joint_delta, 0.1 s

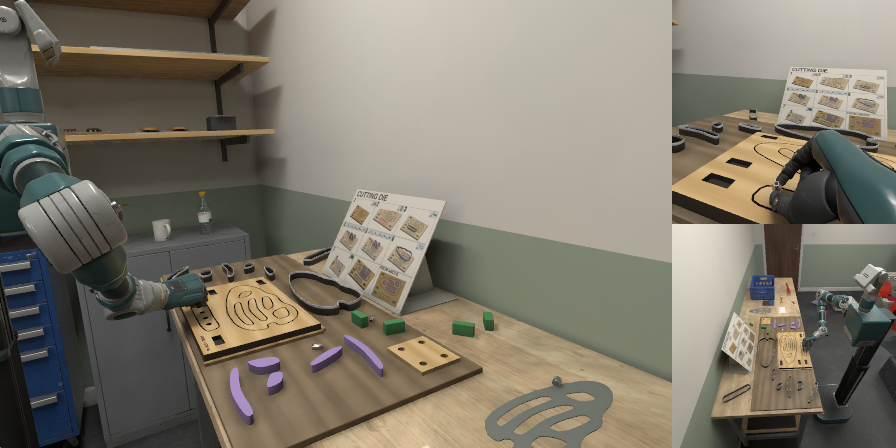R joints 48 72 -117 131 -69 -49 156, 338 -97 56, 34 63 -70, 90 -1 43, 0, tips 16 36 124, 16 59 126, 7 44 66, -10 42 58, -22 41 53. Torso joints 819. Base. Camera 194 -1117 416, 46 86 -19, 87 -48 -5

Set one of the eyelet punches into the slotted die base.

R496497500494495498505501t500505499i501494498m500500500r500500500l500500500 B500500500
